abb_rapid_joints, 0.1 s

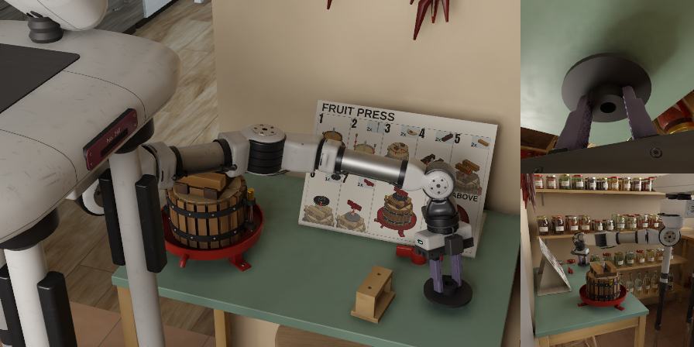R joints 31 83 93 53 81 73 53, 548 -613 47, -21 -20 -96, 70 -71 0, 35. Torso joints 636. Base. Camera -825 -750 1113, 80 32 -51, 36 -93 -3
MoveAbsJ [31.4,82.5,93.0,53.0,80.8,72.9,53.3], vmax, fine, tool0;
g_MoveTo 35.0;
Set_torso [635.7];
Set_base [0.0,0.0,0.0];

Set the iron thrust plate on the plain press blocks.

MoveAbsJ [24.7,86.7,91.7,63.5,79.6,75.7,49.0], vmax, fine, tool0;
g_MoveTo 0.0;
Set_base [0.0,0.1,0.0];
